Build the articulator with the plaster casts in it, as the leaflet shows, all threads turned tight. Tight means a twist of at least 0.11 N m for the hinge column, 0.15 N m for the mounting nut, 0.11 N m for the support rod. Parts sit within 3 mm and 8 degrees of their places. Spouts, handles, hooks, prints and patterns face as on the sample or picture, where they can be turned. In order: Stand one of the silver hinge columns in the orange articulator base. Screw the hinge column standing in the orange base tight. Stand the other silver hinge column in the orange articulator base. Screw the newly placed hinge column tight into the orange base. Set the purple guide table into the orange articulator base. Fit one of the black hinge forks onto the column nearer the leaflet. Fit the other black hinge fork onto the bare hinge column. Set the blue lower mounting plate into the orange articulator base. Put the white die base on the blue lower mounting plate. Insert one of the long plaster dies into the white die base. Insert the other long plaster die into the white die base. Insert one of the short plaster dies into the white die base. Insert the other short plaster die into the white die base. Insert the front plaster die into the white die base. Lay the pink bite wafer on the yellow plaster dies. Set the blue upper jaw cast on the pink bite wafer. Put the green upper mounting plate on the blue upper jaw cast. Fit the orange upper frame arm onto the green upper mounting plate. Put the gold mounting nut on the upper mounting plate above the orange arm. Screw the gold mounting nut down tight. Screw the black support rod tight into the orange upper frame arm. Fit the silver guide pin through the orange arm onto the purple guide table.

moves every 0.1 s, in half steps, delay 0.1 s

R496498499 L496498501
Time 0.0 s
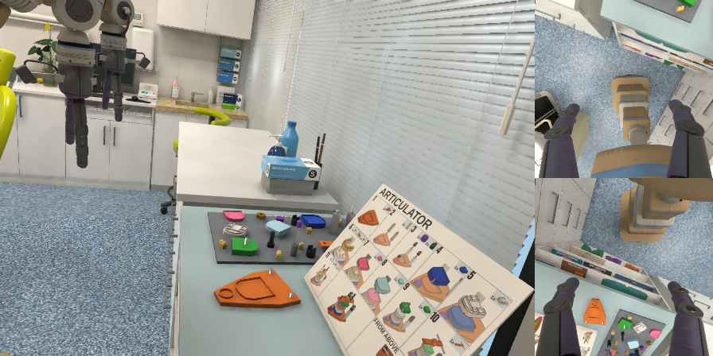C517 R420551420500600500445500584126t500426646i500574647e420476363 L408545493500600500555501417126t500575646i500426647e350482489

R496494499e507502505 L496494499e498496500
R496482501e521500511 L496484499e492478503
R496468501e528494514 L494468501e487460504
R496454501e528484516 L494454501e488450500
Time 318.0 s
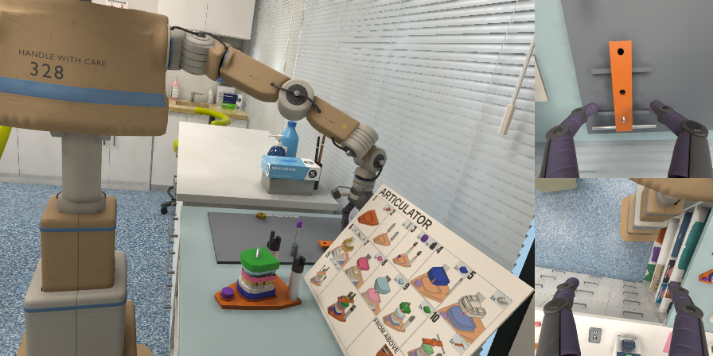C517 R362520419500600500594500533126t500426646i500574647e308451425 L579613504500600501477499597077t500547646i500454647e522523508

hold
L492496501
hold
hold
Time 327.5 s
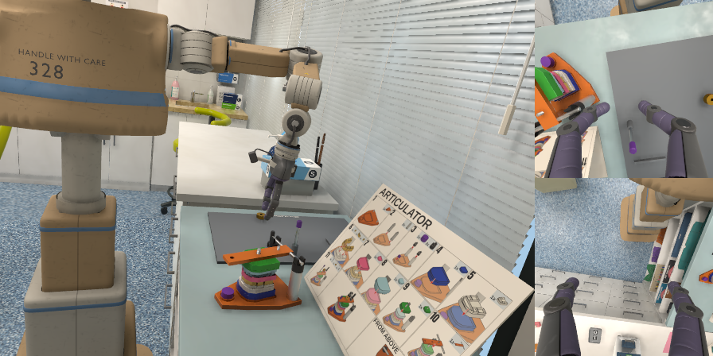C517 R362520419500600500594500533126t500426646i500574647e308451425 L514591476484599499488500599041t500529646i500472646e525501526

L500528607502532512500
L498530605502530512500
L498532605503530510500
L498532605501530510500e483502550
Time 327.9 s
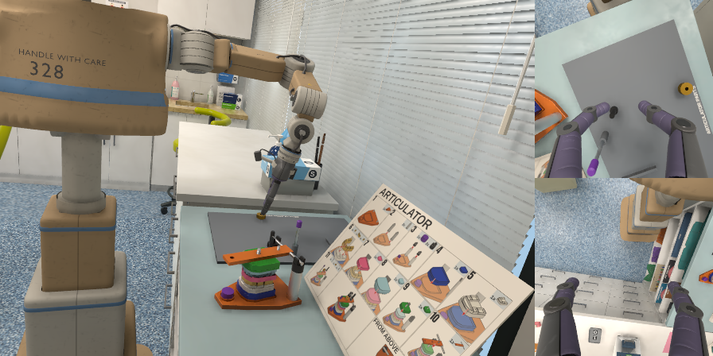C517 R362520419500600500594500533126t500426646i500574647e308451425 L514598500475597504512499599041t500529646i500472646e522507543

L498534605503532510500e485492538
L501534601503530508500e493490525
L499536597505528509500
L499534585503524506500
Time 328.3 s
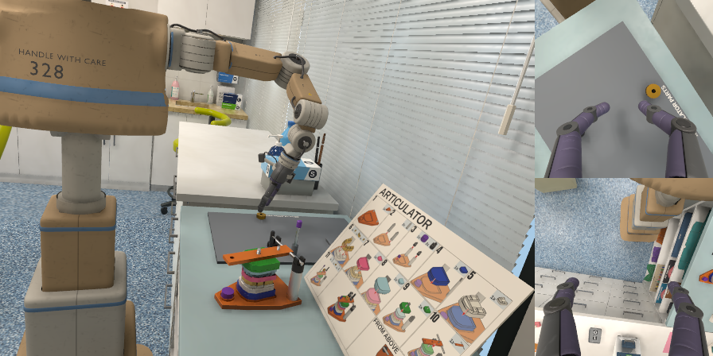C517 R362520419500600500594500533126t500426646i500574647e308451425 L514605519470595510531500595041t500529646i500472646e519506552

L499532570503522506500
L497526552501516504500
L498518530502510502500
L498508516
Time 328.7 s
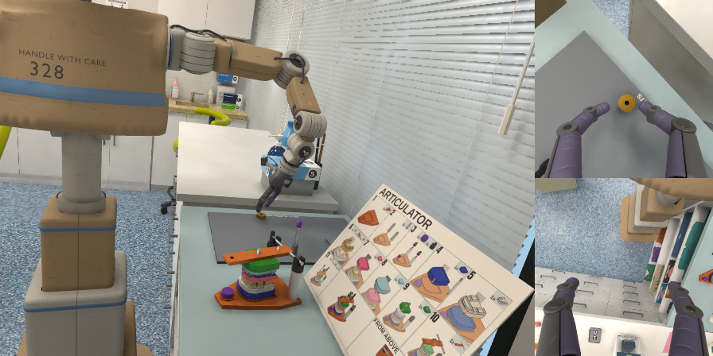C517 R362520419500600500594500533126t500426646i500574647e308451425 L514612535467593517546500589041t500529646i500472646e518506553

hold
hold
L498498500
hold
hold
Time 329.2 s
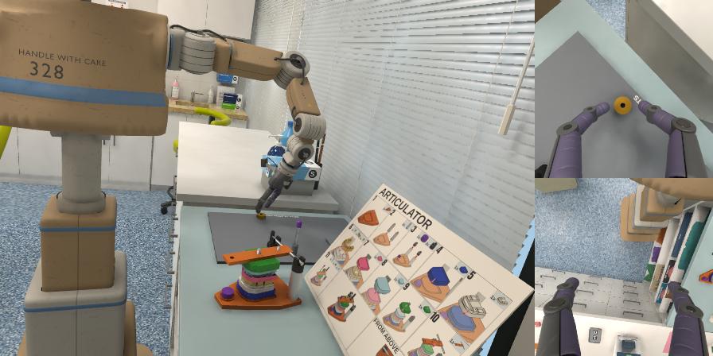C517 R362520419500600500594500533126t500426646i500574647e308451425 L514613536467593518547500588041t500529646i500472646e518506552

L496504499
L496514497
L496522497
L496522499
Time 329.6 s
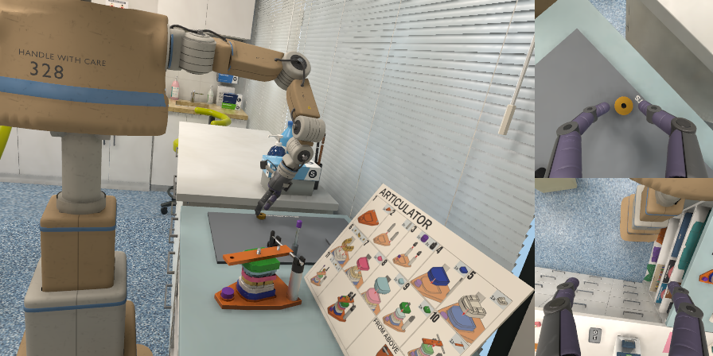C517 R362520419500600500594500533126t500426646i500574647e308451425 L514616535467593518547500588041t500529646i500472646e519507551

L496518501
L498512502
hold
hold
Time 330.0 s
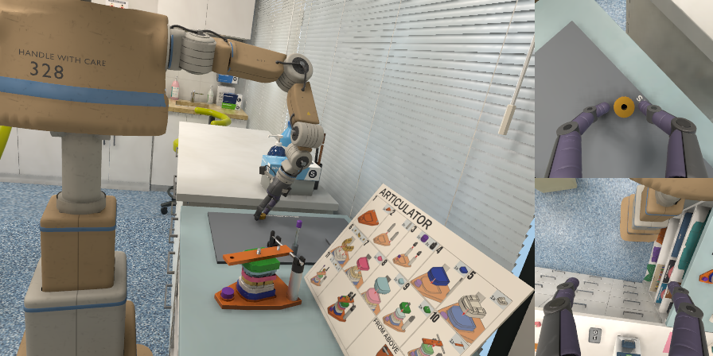C517 R362520419500600500594500533126t500426646i500574647e308451425 L514620535467593518547500588041t500529646i500472646e520508547

hold
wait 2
L498498500
hold
hold
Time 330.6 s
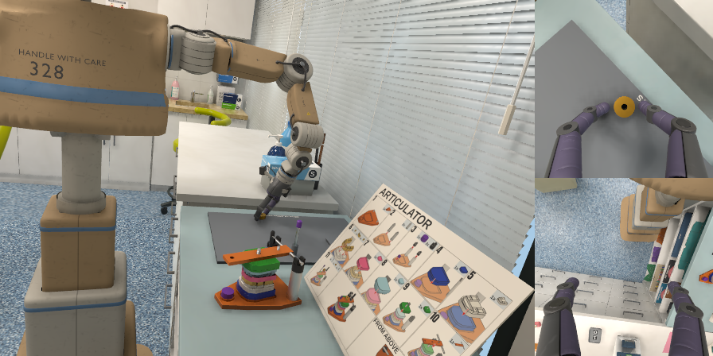C517 R362520419500600500594500533126t500426646i500574647e308451425 L514620535467593518547500588041t500529646i500472646e521508547

hold
Lt500490500i500510500
Lt500497499i500505499
Lt500493498i500511497
Lt500489497i500517495
hold
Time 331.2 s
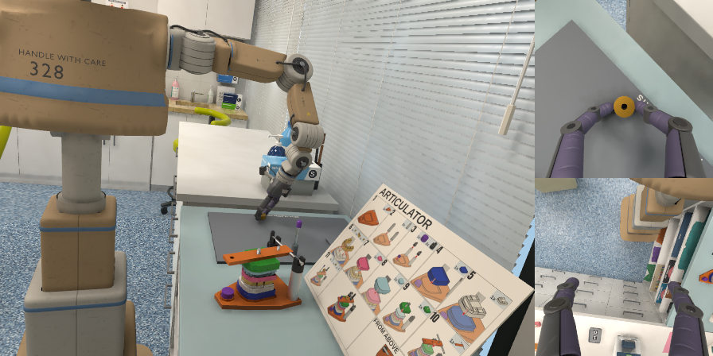C517 R362520419500600500594500533126t500426646i500574647e308451425 L514620535467593518547500588029t500524645i500478646e521508547

hold
Lt500490497i500514496
L496496499
L496490499
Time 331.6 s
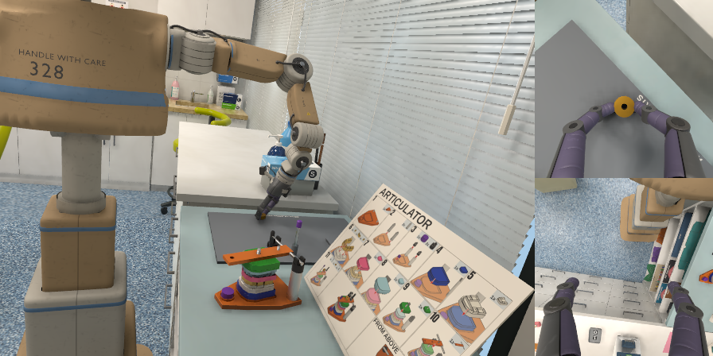C517 R362520419500600500594500533126t500426646i500574647e308451425 L514620535467593518547500588024t500521645i500481646e521508547

L498478500e499488508
L499460494500496500500e494482517
L496440481500490500500
L495428461500482500500
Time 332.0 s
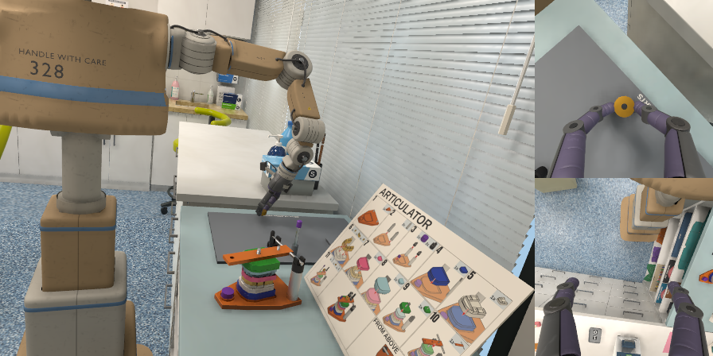C517 R362520419500600500594500533126t500426646i500574647e308451425 L514614534467593517545500589024t500521645i500481646e520506549

L496426441500474500500
L496434425500466502500
L495442415500462502500
L494448406500458502500
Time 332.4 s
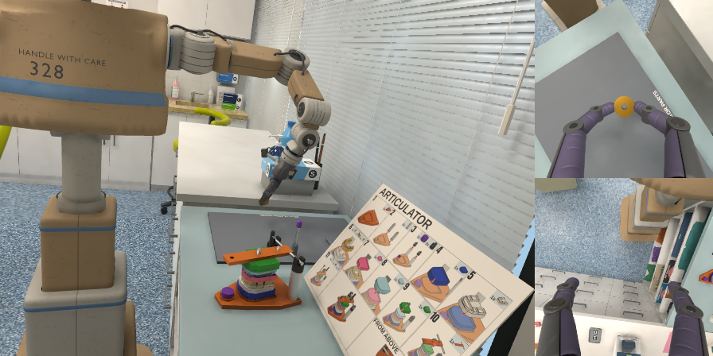C517 R362520419500600500594500533126t500426646i500574647e308451425 L514602523465593511530500595024t500521645i500481646e518504552

L495456404500456502500
L494462406500456500500
L495466404500456500500
L493468404500456500500
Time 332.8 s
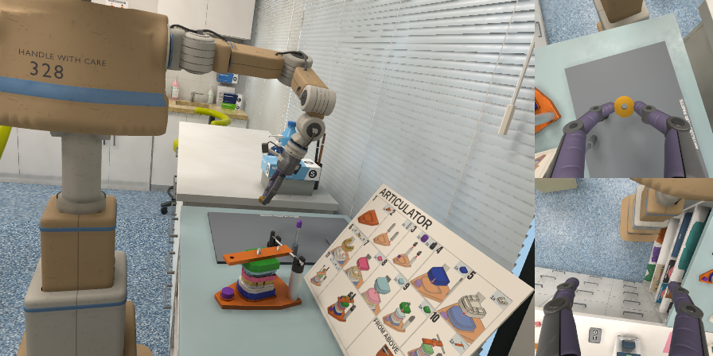C517 R362520419500600500594500533126t500426646i500574647e308451425 L513592501463593499496500600024t500521645i500481646e521504547

L495472402500456502500
L495476402498456502500
L495480404498456500500
L493482404500456500500
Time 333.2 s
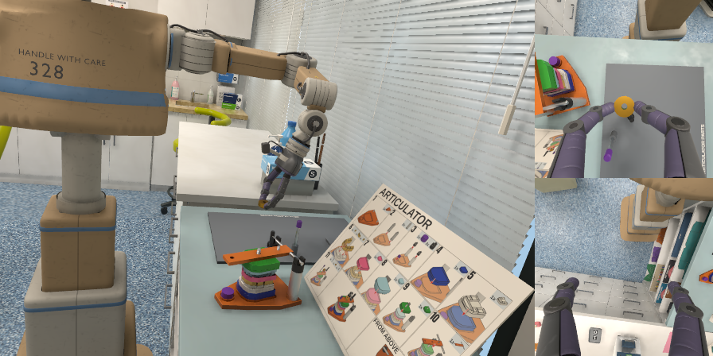C517 R362520419500600500594500533126t500426646i500574647e308451425 L513588483464593489470499595024t500521645i500481646e523505539

L493484400500454500500
L493486400500454500500
L493490400498454500500e508500441
L493494402498456500500e505498436
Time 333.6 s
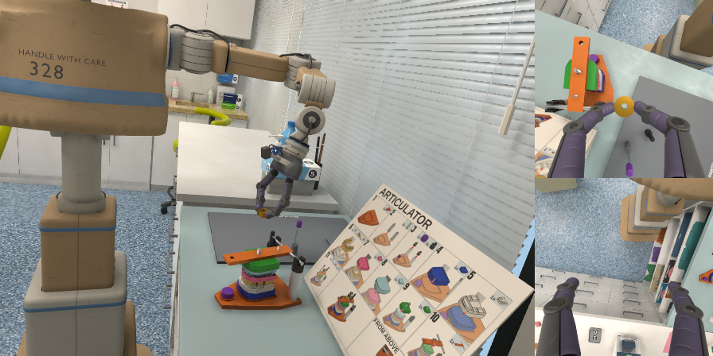C517 R362520419500600500594500533126t500426646i500574647e308451425 L512585459470593478438499579024t500521645i500481646e525506528

L494498406498456500500
L493504414500460500500
L494510425500464500500
L496516441498472498500
